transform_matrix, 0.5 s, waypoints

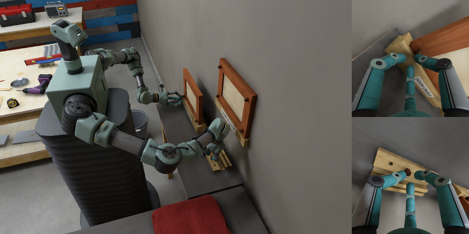R 587 -143 859, -3 24 -97, -15 96 25, 20, tips 0 -18 146, 15 8 147, -16 9 147. L 485 359 849, 95 13 -27, 26 4 96, 19, tips 0 17 146, 16 -9 147, -15 -8 146. Base. Camera 366 -965 1841, 5 76 -65, 99 -11 -5
right matrix: -0.988 -0.151 -0.033 0.587 -0.155 0.958 0.243 -0.143 -0.005 0.245 -0.969 0.859; gripper: 0.020; thumb: 0.000 -0.018 0.146; index: 0.015 0.008 0.147; middle: -0.016 0.009 0.147
left matrix: -0.139 0.262 0.955 0.485 0.990 0.044 0.133 0.359 -0.007 0.964 -0.266 0.849; gripper: 0.019; thumb: 0.000 0.017 0.146; index: 0.016 -0.009 0.147; middle: -0.015 -0.008 0.146
base: 0.000 0.000 0.000

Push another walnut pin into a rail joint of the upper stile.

right matrix: -0.988 -0.151 -0.033 0.587 -0.155 0.957 0.244 -0.143 -0.005 0.246 -0.969 0.859; index: 0.015 0.009 0.147; middle: -0.016 0.009 0.146
left matrix: -0.140 0.261 0.955 0.471 0.990 0.044 0.133 0.357 -0.008 0.964 -0.265 0.849; index: 0.015 -0.009 0.147
